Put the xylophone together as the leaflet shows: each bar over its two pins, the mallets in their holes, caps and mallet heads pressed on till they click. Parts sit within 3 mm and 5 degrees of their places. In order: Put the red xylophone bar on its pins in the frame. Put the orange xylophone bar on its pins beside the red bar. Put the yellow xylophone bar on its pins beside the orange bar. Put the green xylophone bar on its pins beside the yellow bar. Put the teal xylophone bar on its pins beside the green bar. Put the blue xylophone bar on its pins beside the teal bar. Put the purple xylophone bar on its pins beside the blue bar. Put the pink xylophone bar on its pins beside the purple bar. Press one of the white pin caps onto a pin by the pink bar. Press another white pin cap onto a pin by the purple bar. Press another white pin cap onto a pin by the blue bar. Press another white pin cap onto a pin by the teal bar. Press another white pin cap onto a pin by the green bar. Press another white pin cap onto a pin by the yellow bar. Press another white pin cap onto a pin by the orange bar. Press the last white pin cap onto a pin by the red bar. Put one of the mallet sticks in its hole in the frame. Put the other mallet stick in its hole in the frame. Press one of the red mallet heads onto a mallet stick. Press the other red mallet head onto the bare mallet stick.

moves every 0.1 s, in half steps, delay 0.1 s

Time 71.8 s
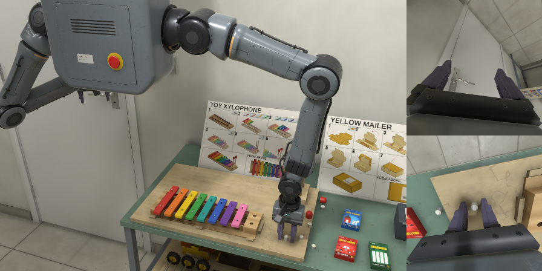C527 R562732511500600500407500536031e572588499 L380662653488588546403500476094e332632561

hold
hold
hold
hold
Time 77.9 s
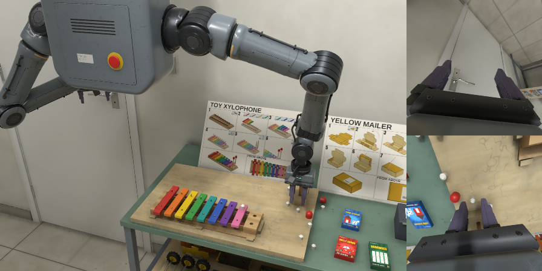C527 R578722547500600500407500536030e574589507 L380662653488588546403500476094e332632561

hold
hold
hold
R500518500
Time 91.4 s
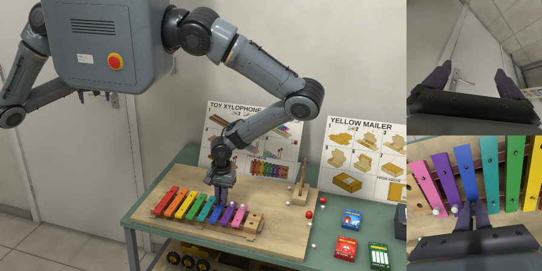C527 R510721548500600500407500536013e566608512 L380662653488588546403500476094e332633561

hold
hold
R500500500
R500504500500500500510
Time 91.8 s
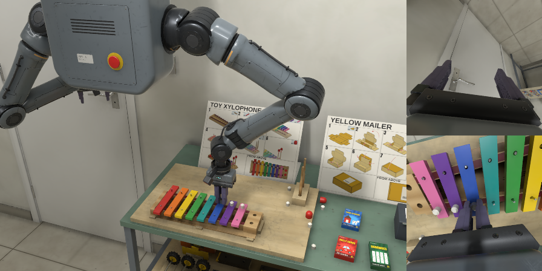C527 R510720548500600500407500536013e566608511 L380661653488588546403500476094e332632561

R500502500500500500509
hold
hold
R500498500
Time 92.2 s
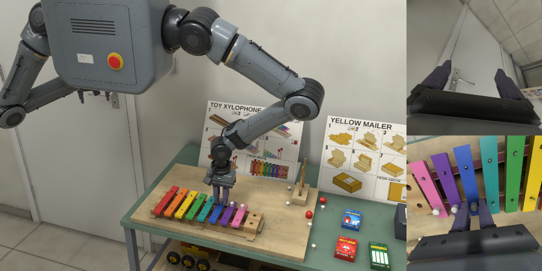C527 R510721548500600500407500536022e566608512 L380661653488588546403500476094e332632561

R500488500
R503472500500500500508
R515450495
R532438491
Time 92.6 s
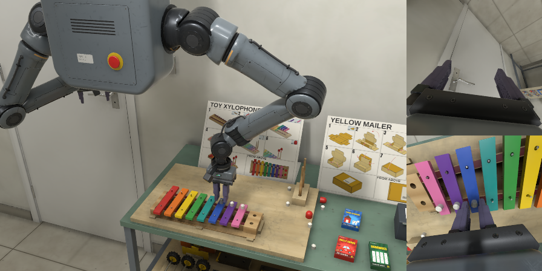C527 R510716548500600500407500536022e567606511 L380662653488588546403500476094e332632561

R561458482
R583488475
R594506471
R597514471
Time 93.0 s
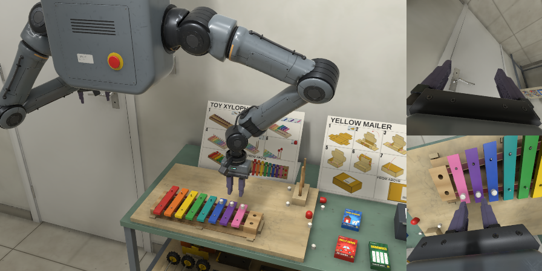C527 R525709543500600500407500536030e572593506 L380662653489588546403500476094e332632561

R597518471
R594520471
R594518471
R594518471
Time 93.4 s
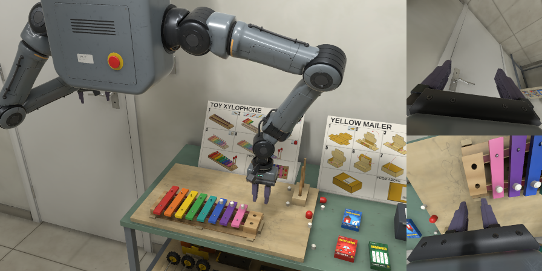C527 R546713537500600500407500536030e574583502 L380662653488588546403500476094e332632561

R596518470
R594518471
R594518471
R593520473
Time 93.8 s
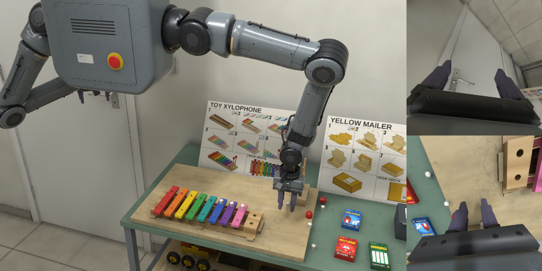C527 R568717531500600500407500536030e575579500 L380662653488588546403500476094e332632561

R579520476
R561520482
R537520488
R518518495
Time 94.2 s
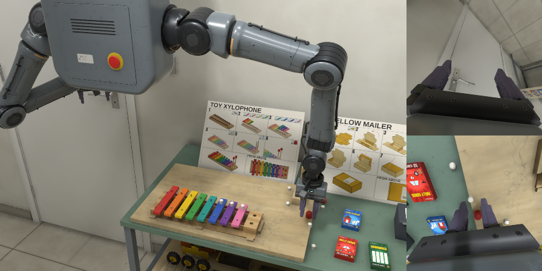C527 R584722527500600500407500536030e575581501 L380662653488588546403500476094e332632561

R507510498
hold
R500500500
hold
R500504500
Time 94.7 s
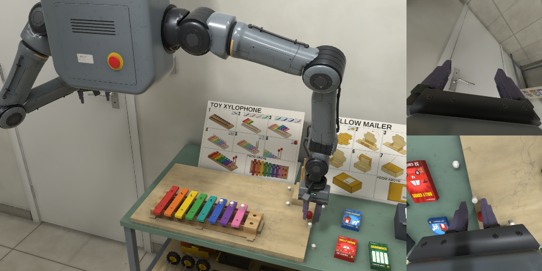C527 R585724526500600500407500536030e574584501 L380662653488588546403500476094e332632561

R500518500
R499532502
R499536502e495532517
R499532502
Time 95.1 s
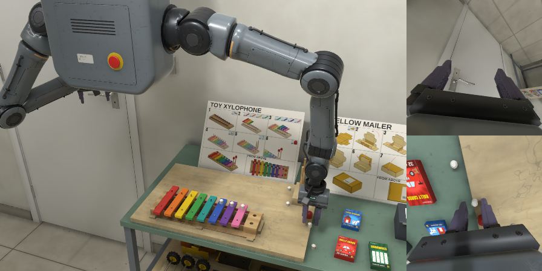C527 R585729526500600500407500536030e573587502 L380662653488588546403500476094e332632561

R503516503
hold
R501500498
R500500500500500500470
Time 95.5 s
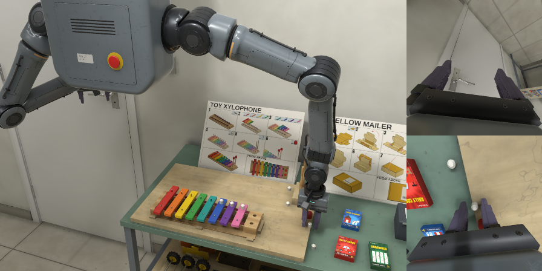C527 R585732526500600500407500536030e573591504 L380662653488588546403500476094e332632561

hold
hold
R500500500
hold
hold
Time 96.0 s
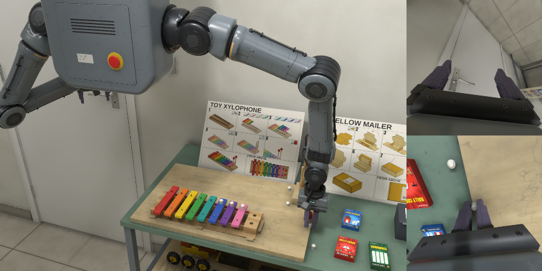C527 R585732526500600500407500536013e573591504 L380662653488588546403500476094e332632561

hold
hold
R500484500
R496466502
R482442505
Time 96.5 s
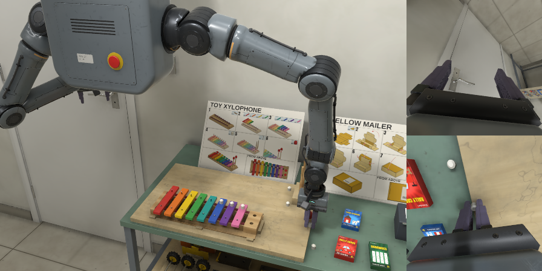C527 R585731527500600500407500536013e573590504 L380661653488588546403500476094e332632561

R460430513
R432444523
R407470530
R394486533
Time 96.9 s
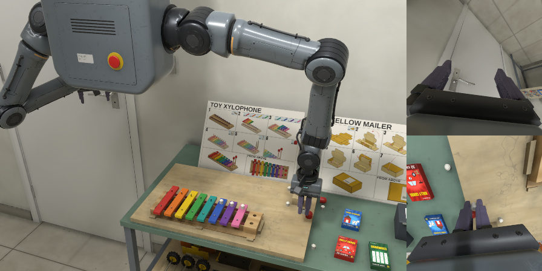C527 R574717530500600500407500536013e575578500 L380662653489588546403500476094e332632561

R393492534
R393494534
R394494533
R393494534
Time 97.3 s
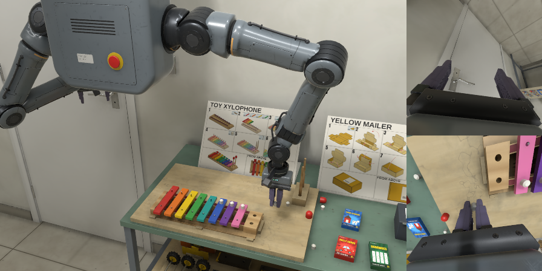C527 R553715536500600500407500536013e575581501 L380662653488588546403500476094e332632561

R393494534
R394494533
R394494533e486560531
R394492533
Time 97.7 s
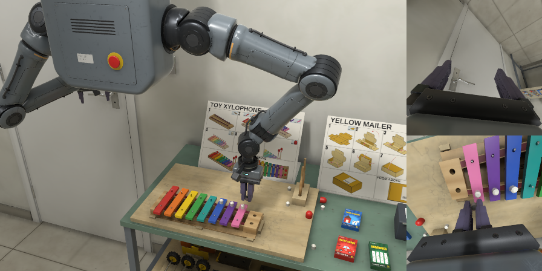C527 R529714543500600500407500536013e572592504 L380662653488588546403500476094e332632561

R396494534
R408506529
R426518523
R456522514
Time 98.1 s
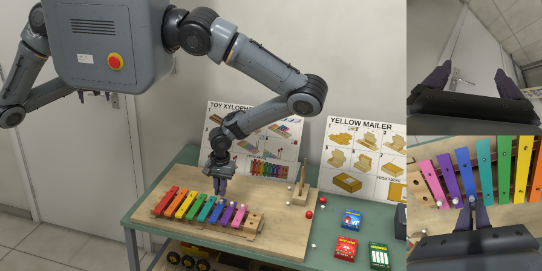C527 R507713550500600500407500536013e567607512 L380661653488588546403500476094e332632561

R482522505
R497514500
hold
hold
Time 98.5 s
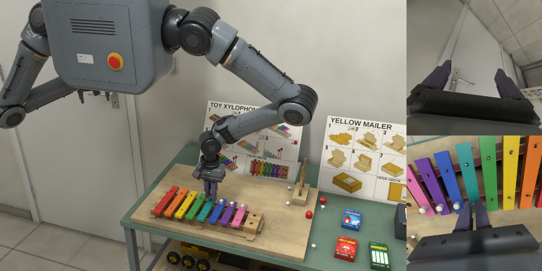C527 R501717552500600500407500536013e563614515 L380662653488588546403500476094e332632561

R500502500
R500504500
R500508500
R500510500
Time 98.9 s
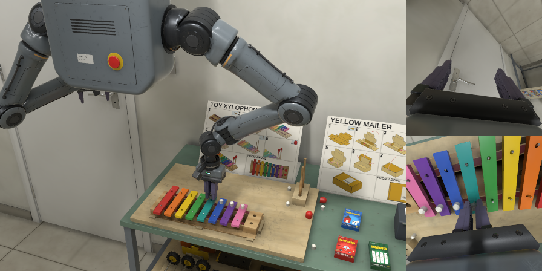C527 R501718552500600500407500536013e563614515 L380662653488588546403500476094e332632561

R500514500
R500516500
R500514500
R500512500
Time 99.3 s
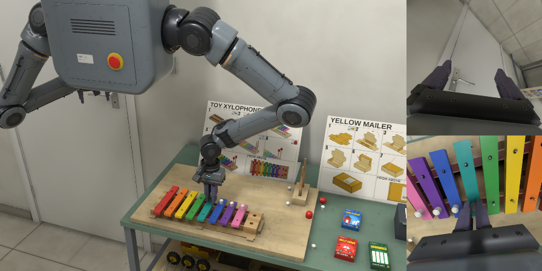C527 R501721552500600500407500536013e562615515 L380661653488588546403500476094e332632561

hold
hold
R501502498
R501494498
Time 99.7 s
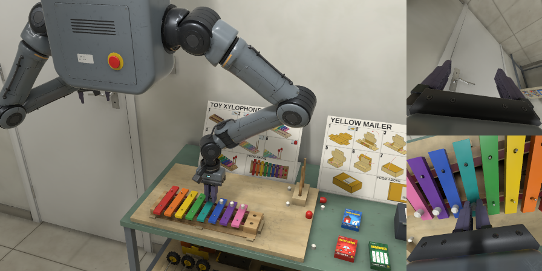C527 R501721552500600500407500536013e562615515 L380662653488588546403500476094e332632561

R501492498
hold
hold
R500496500
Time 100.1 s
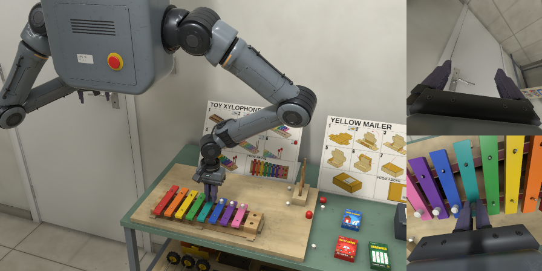C527 R501721552500600500407500536013e562615515 L380661653488588546403500476094e332633561

hold
R500500500
R500504500500500500510
R500504500500500500509
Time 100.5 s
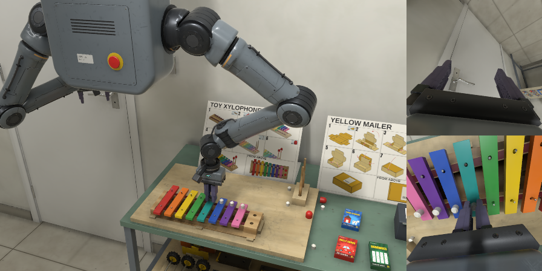C527 R501721552500600501407500536013e562615515 L380661653488588546403500476094e332632561

hold
hold
hold
hold
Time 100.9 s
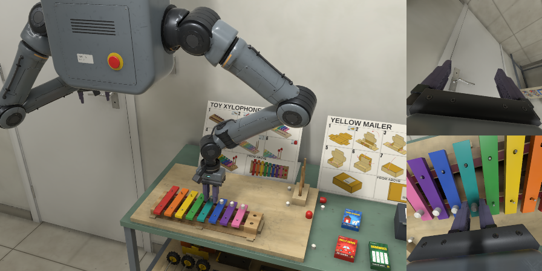C527 R501721552500600501407500536022e562615515 L380662653488588546403500476094e332632561

R500498500
R500486500e505494507
R503470500
R520446499
R538432493
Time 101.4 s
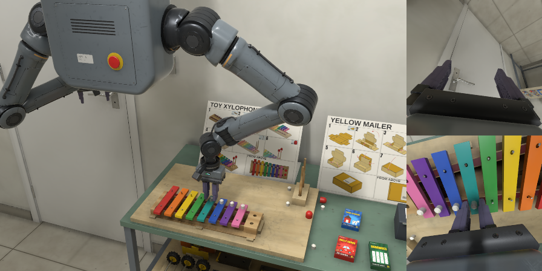C527 R501718552500600501407500536022e563613515 L380661653488588546403500476094e332632561

R567448490
R593474488
R605490483
R607498484
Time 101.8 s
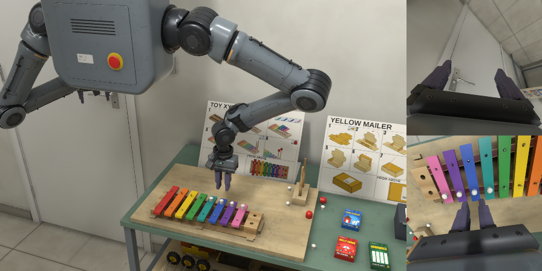C527 R515707550500600500407500536022e570599510 L380662653488588546403500476094e332633561

R607502484
R607502487
R608502486
R607502484
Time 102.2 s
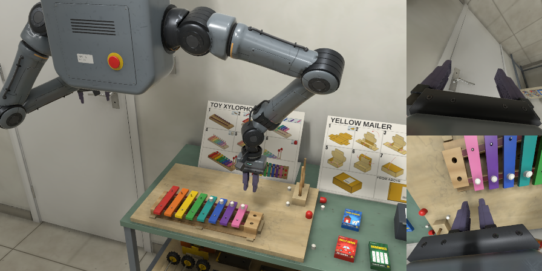C527 R538707547500600500407500536022e575585504 L380662653489588546403500476094e332633561

R604502487
R606500492
R608500498
R607502506498500499500
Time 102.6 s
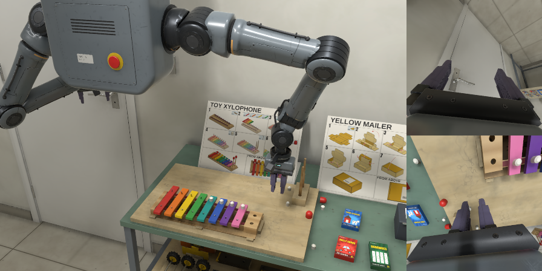C527 R562707544500600501407500536022e576577501 L380662653488588546403500476094e332633561

R604502514
R602502523
R601504533
R596512539
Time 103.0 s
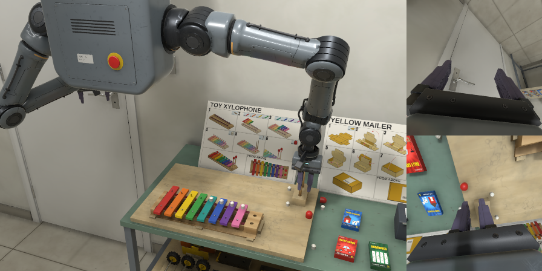C527 R585708548500600500407500536022e576578503 L380662653488588546403500476094e332632561

R579538534e496558550
R560566526e490570560
R532576515
R509572505
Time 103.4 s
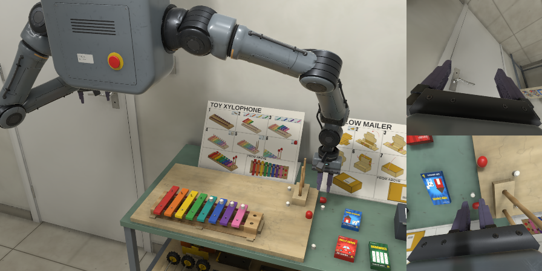C527 R603716555500600500407500536022e575591514 L380662653488588546403500476094e332632561

R501554498
R501534498
R500514500
R500504500
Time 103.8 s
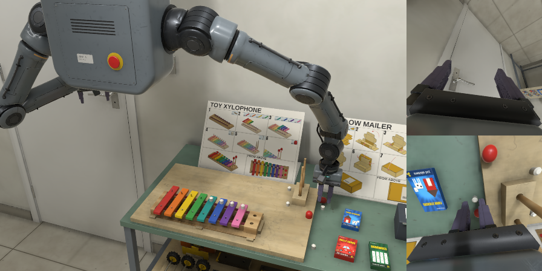C527 R605728556500600500407500536022e571601521 L380661653488588546403500476094e332632561

hold
hold
R499518502
R496534502
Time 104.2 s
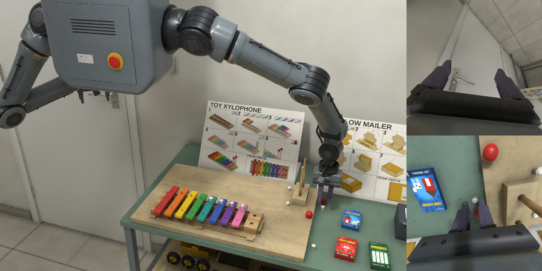C527 R605729556500600500407500536022e571602521 L380662653488588546403500476094e332632561

R495538503
R500532500
R503518500
hold
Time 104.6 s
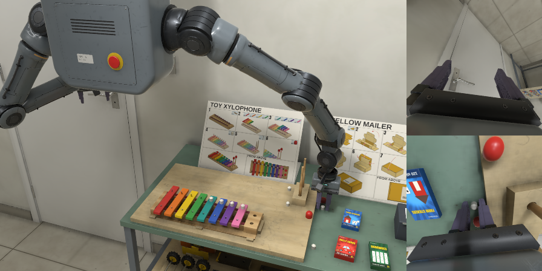C527 R604736556500600500407500536022e567608526 L380661653488588546403500476094e332632561

hold
R500498500500500500478
hold
hold
hold
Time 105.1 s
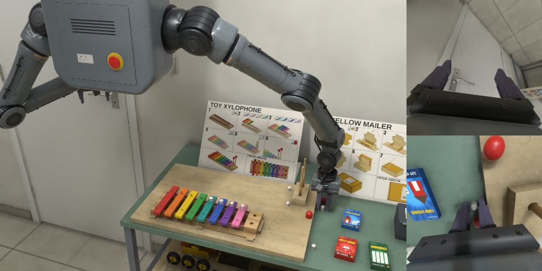C527 R604736556500600500407500536016e567609526 L380662653488588546403500476094e332632561

hold
hold
R500486500
R500468500
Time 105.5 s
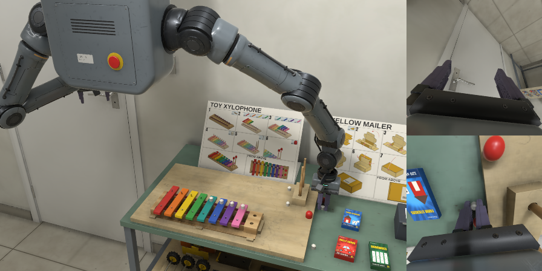C527 R604736556500600500407500536013e567609526 L380662653488588546403500476094e332632561

R501442498
R498418499
R493404496
R480404493
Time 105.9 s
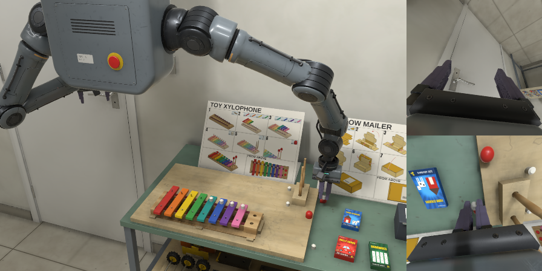C527 R604721556501600500407501536013e572598518 L380662653489588546403500476094e332633561

R449430482
R420458473
R403484468
R399500470
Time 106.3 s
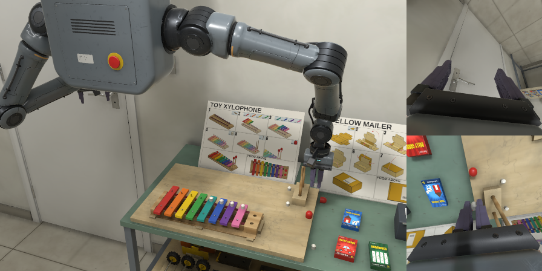C527 R591707551501600500407501536013e576582506 L380662653488588546403500476094e332633561

R396506476
R395506483
R394504490
R395504499
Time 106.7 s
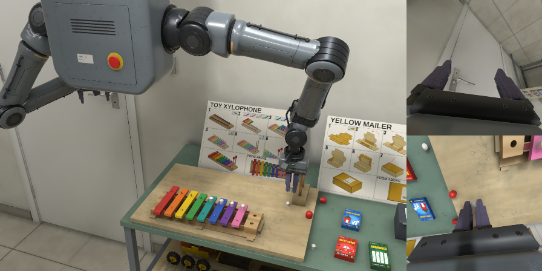C527 R568708546500600500407500536013e576578502 L380662653488588546403500476094e332632561

R394506508
R393506513e497534516
R393504516
R396504518
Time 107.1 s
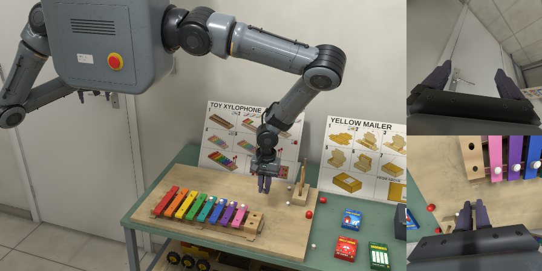C527 R545709548500600500407500536013e575583504 L380661653488588546403500476094e332632561

R395506517
R395504517
R396504518
R396506518
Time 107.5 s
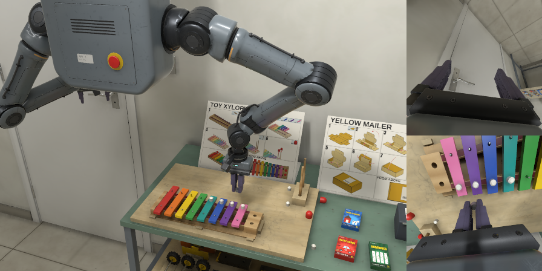C527 R521710551500600500407500536013e572596508 L380662653488588546403500476094e332632561

R396506518
R399508518e457576543
R413516514e457568540
R433524513e459556528
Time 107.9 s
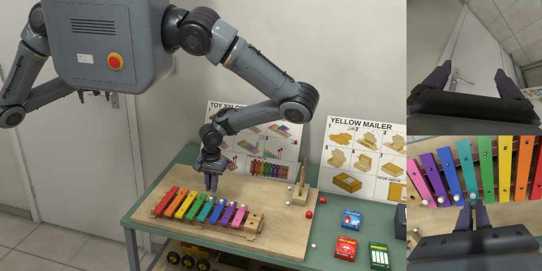C527 R499712555500600500407500536013e564613516 L380662653488588546403500476094e332632561

R461526505e473534516
R486522501
R499512502
hold
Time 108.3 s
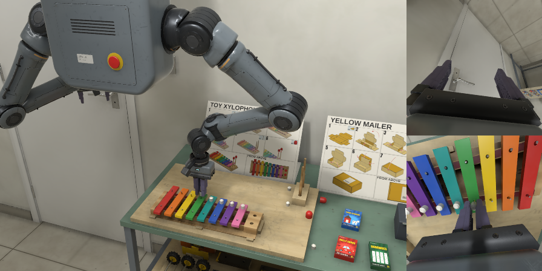C527 R492717556500600500407500536013e557621520 L380662653488588546403500476094e332632561

R500500500
hold
hold
R500502500
R500504500
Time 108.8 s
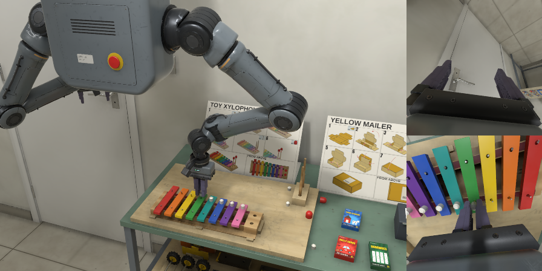C527 R492717556500600500407500536013e557621520 L380662653488588546403500476094e332633561

R500508500
R500510500
R500514500
R501516498
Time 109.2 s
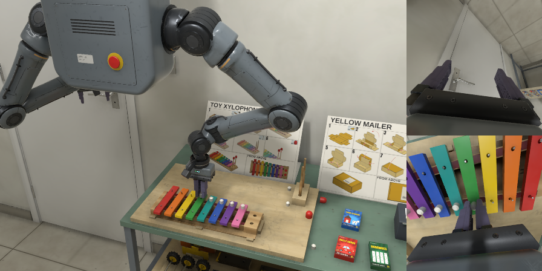C527 R492719556500600500407500536013e557621520 L380662653488588546403500476094e332633561

R501514498
R501514498
hold
hold
